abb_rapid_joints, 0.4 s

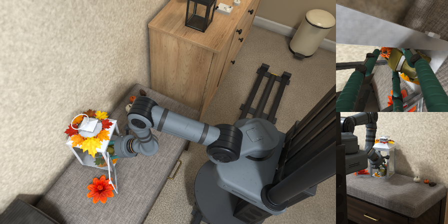R joints -50 39 74 117 153 80 6, 670 233 73, 80 21 -55, -4 -91 -41, 61. Torso joints 531. Base. Camera 180 535 1152, 24 -50 -83, -88 -47 3
MoveAbsJ [-49.5,38.9,74.3,117.1,153.4,80.0,6.0], vmax, fine, tool0;
g_MoveTo 60.6;
Set_torso [531.3];
Set_base [0.0,0.0,0.0];

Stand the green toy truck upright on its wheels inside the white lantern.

MoveAbsJ [-49.4,38.7,75.1,116.3,153.4,80.1,5.9], vmax, fine, tool0;
g_MoveTo 46.3;
